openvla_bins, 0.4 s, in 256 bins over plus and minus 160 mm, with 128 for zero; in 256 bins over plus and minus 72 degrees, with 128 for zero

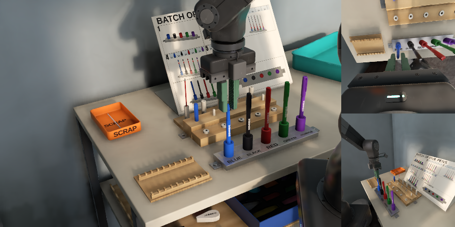R 128 -20 870, 7 88 47, 90 -27 36, 15. Camera 550, -7 -88 -47

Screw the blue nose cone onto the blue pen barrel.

128 128 128 122 54 88 35
